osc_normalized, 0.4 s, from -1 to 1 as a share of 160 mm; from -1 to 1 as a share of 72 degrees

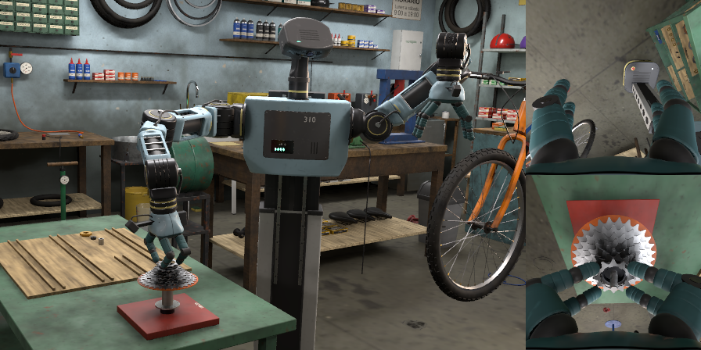R 585 -296 130, -6 7 -100, -82 -57 0, 30, tips 19 -23 110, 19 24 110, -19 24 110, -19 -23 110. L 353 369 444, 0 0 -100, 0 -100 0, 112, tips 19 66 131, 19 -66 131, -19 -66 131, -19 66 131. Base. Camera 1946 -57 595, -98 -2 -17, -3 100 4

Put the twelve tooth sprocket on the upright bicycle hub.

[-0.004, 0.005, -0.029, 0.000, 0.000, 0.000, 0.73, 0.000, 0.000, 0.000, 0.000, 0.000, 0.000, 0.000, 0.000, 0.000, 0.000, 0.000, 0.000, 0.000, 0.000, 0.000, 0.000, 0.000, 0.000, -1.00, 0.000, 0.000, 0.000, 0.000, 0.000, 0.000, 0.000, 0.000, 0.000, 0.000, 0.000, 0.000, 0.000, 0.000, 0.000]
